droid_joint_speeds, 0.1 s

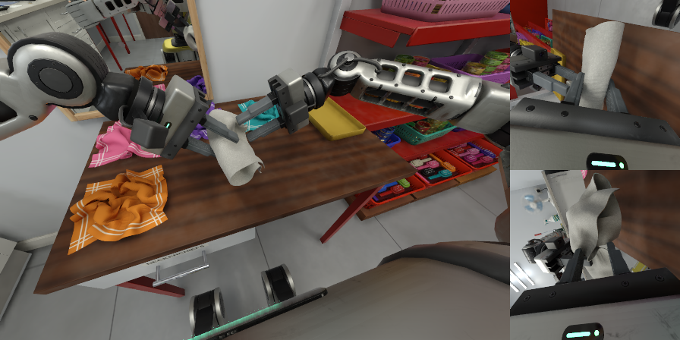R joints 75 65 -76 113 -38 50 24, 396 -95 886, -2 93 -38, 1 -38 -93, 41. L joints 84 36 -74 119 97 -58 -98, 363 -40 882, 2 -71 -70, -2 70 -71, 36. Torso joints 231. Base. Head -17 50. Camera 113 -23 1100, 61 -19 -77, -30 -96 0

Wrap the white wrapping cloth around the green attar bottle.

[-0.01, 0.01, 0.00, 0.00, 0.01, 0.01, -0.01, 0.99, 0.00, 0.00, 0.00, 0.00, 0.00, 0.00, 0.00, 0.74, 0.000, 0.000, 0.000, 0.00, 0.00, 0.00]
